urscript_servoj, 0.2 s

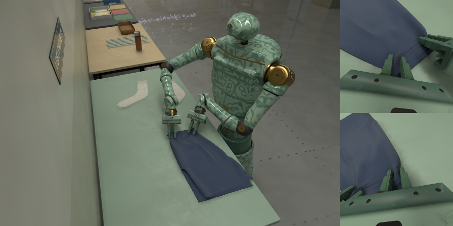R joints 61 42 -85 103 55 -36 28, 508 -75 840, 44 58 -69, 79 -61 -1, 21. L joints 39 -1 -81 99 45 -146 151, 397 -27 841, 66 24 -72, 35 -94 1, 21. Torso joints 330. Base. Camera 1080 705 1791, -46 -63 -63, -79 61 -3
servoj([1.0576, 0.7386, -1.4811, 1.7890, 0.9602, -0.6359, 0.4887]) # right
rq_move(207) # right
servoj([0.6786, -0.0152, -1.4078, 1.7324, 0.7772, -2.5420, 2.6440]) # left
rq_move(205) # left
set_torso([0.330])
set_base([0.000, 0.000, 0.0000])

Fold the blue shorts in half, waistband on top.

servoj([1.0592, 0.7362, -1.4854, 1.7781, 0.9615, -0.6342, 0.4805]) # right
rq_move(220) # right
servoj([0.6771, -0.0167, -1.4069, 1.7238, 0.7835, -2.5413, 2.6398]) # left
rq_move(222) # left
set_base([0.000, 0.000, -0.0001])
